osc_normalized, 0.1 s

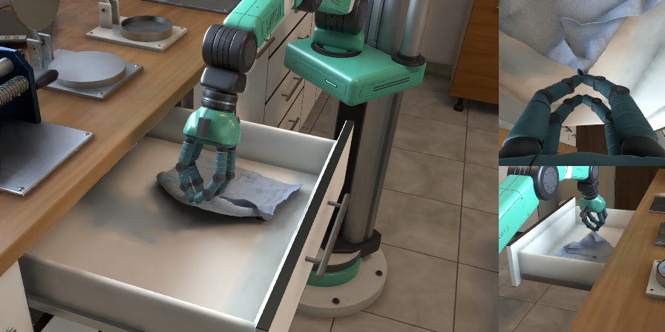R 719 386 834, 35 22 -91, -51 86 1, 0, tips 18 -7 147, 18 8 148, -18 6 148, -18 -5 148. Camera 1143 1090 1433, -50 -67 -55, -82 57 5

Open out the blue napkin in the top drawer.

[0.024, 0.016, -0.022, 0.010, -0.025, 0.000, 1.00, 0.000, 0.000, 0.000, 0.000, 0.000, 0.000, 0.000, 0.000, 0.000, 0.000, 0.000, 0.000]
